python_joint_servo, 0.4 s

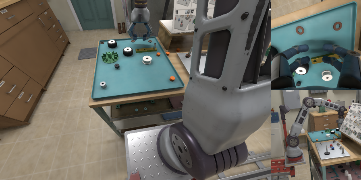R joints -6 24 89 0 68 111, 882 62 48, -1 -1 -100, -25 -97 1, 33, tips 18 -25 131, 18 24 131, -18 25 130, -18 -24 130. Torso joints 156. Base. Camera 318 179 317, 57 -9 -81, -16 -99 0
arm.servo_j([-0.113, 0.422, 1.545, -0.007, 1.189, 1.936])
arm.gripper.move(0.033)
arm.move_thumb(0.018, -0.025, 0.131)
arm.move_index(0.018, 0.024, 0.131)
arm.move_middle(-0.018, 0.025, 0.130)
arm.move_ring(-0.018, -0.024, 0.130)
torso.move(0.156)
base.move(0.000, 0.000, 0.000)

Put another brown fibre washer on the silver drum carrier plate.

arm.servo_j([-0.161, 0.543, 1.376, -0.005, 1.229, 1.868])
arm.gripper.move(0.034)
arm.move_thumb(0.018, -0.025, 0.130)
arm.move_index(0.018, 0.025, 0.130)
